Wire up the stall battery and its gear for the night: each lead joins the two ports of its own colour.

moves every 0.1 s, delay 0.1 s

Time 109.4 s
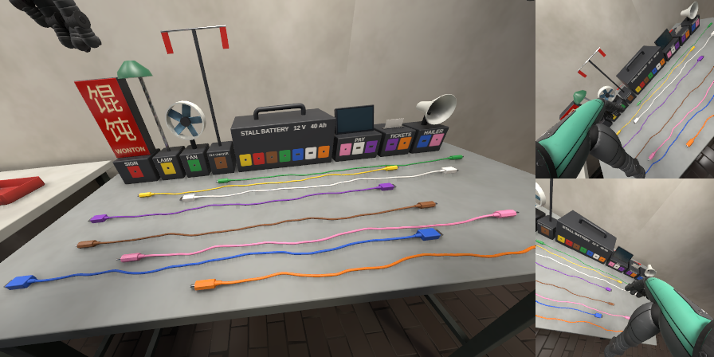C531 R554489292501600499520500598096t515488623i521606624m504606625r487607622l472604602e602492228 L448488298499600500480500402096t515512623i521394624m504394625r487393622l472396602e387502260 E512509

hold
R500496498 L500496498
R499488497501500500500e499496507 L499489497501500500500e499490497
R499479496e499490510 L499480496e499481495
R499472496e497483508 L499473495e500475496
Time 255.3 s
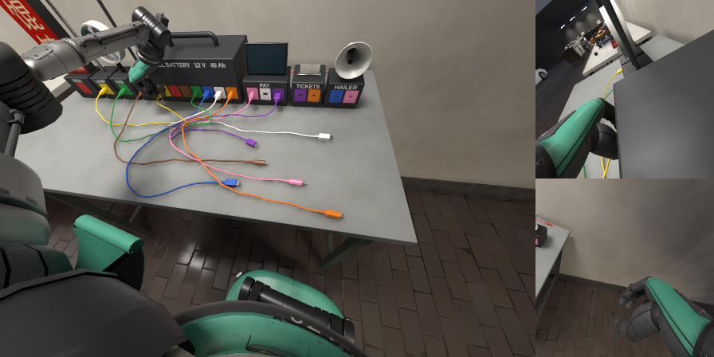C557 R616508268500600500559500581024t515527624i524566625m506566625r490540566l479539559e619519191 L397584398495599512600505497006t514466624i524444626m506445625r490457556l478458551e405527308 E521546

hold
L503500505t505478492i498512496m500509496
L504500507t505475490i497513495m500511495
L506500508t505474489i497514494m500511494
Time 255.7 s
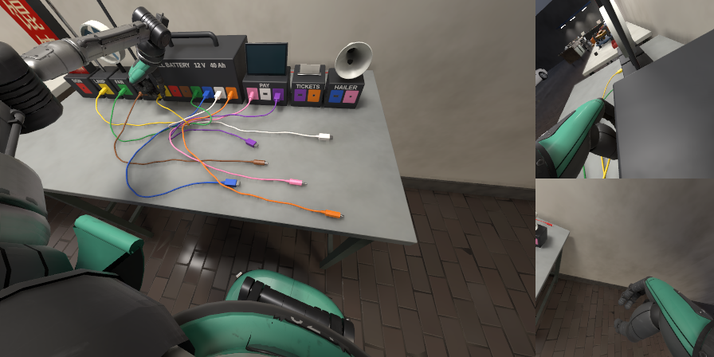C557 R616508268500600500559500581024t515527624i524566625m506566625r490540566l479539559e619519191 L398584398495599512600505497006t514465624i524444626m506445625r490457556l478458551e406527309 E521546

L506500509
L507500510t505475490m499512494
L508500511
hold
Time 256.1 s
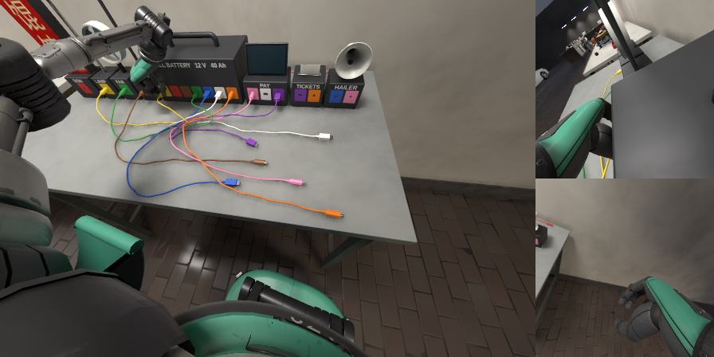C556 R616508268500600500559500581024t515527624i524566625m506566625r490540566l479539559e619519191 L398584400495599512600506498005t513465624i523444626m505444625r490457556l478458551e409528310 E521546

hold
L506501507
hold
L505501506t504481493i498511496m501509496
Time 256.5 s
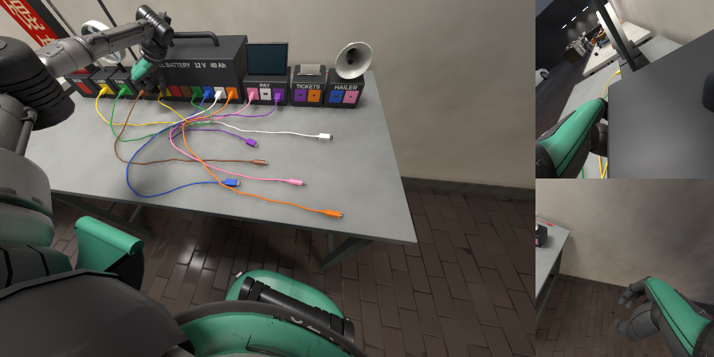C557 R616508268500600500559500581024t515527624i524566625m506566625r490540566l479539559e620519191 L398584400495599512600506498005t513464624i523443626m505444625r490457556l478458551e409528310 E521546

L503500502t501494498i499504499m500503499
L500500498t500501500i500499500m500499500
L500500497500501499500t500502500i500499500
L500499497t500502500i500499499m500499499
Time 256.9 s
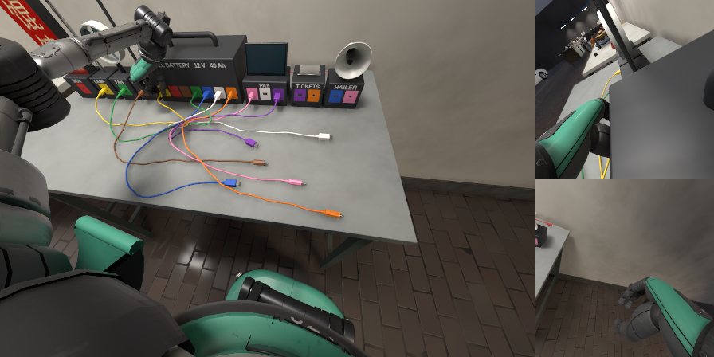C557 R616508268500600500559500581024t515527624i524566625m506566625r490540566l479539559e619519190 L398584399495599513600505497008t513465624i524441626m505442626r490457556l478458551e406527308 E521546

L500495497t500503500i500499499m500498499
L500489494t500506500i499495499m500495499r500501501l500501501
L501481485500501500500t501506500i500493499m501493500r500501502l501502504
L505477475500503500500i500495500r500502506l500501503
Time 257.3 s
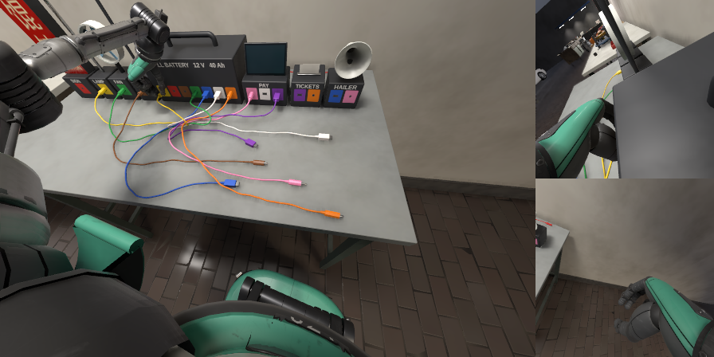C557 R616508268500600500559500581024t515527624i524566625m506566625r490540566l479539559e619519190 L398581397496599512600505496016t513469624i523438625m505438625r490457556l478458551e403526306 E521546

L522480469500509500500t502502500r500501504l501502505
L541485469500515500500r500501507l500501503
L556492473499518500500m501500500r500501505l500500503e487496487
L561498477499520500500r500501504l500500502e497496497
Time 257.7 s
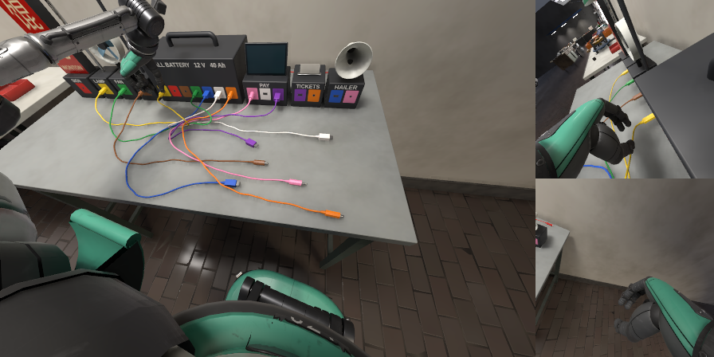C557 R616508268500600500559500581024t515527624i524566625m506566625r490540566l479539559e619519190 L409573385497599514598505481023t515472624i523434625m506434625r490459563l478460556e394525298 E521546

L564501479499521500500e502498502
L563502479499521500500l500500501e505499505
L563502480499520499500l500500501e509497508
L564501480499521499500e513496511
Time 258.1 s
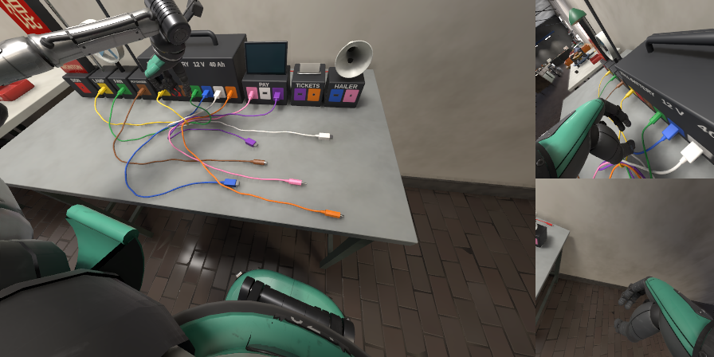C557 R616507268500600500559500581024t515527624i524566625m506566625r490540566l479539559e619518190 L435573376500599513589506454023t515472624i523434625m507434625r490460566l478460558e395523299 E521546

L564501480499521499500e515494512
L563502479499521500500
L562501480499520500500l501501501
L562501480499520500500
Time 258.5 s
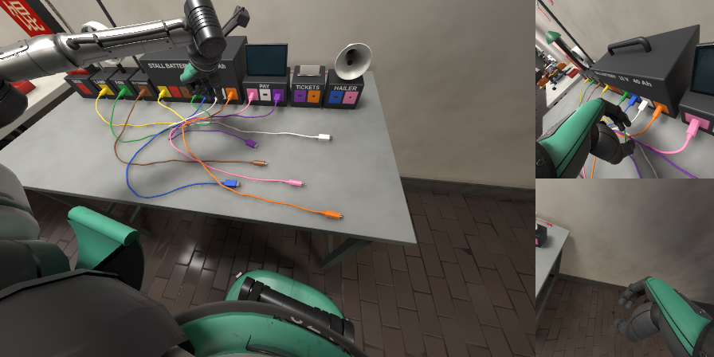C557 R616508268500600500559500581024t515527624i524566625m506566625r490540566l479539559e619519190 L462575368504599512571505430023t515472624i523434625m507434625r490460566l478460559e403522306 E521546

L562501481499521499500e526495516
L562501481500521499500e527493515
L562501480500520500500e530493515
L563500480500520500500
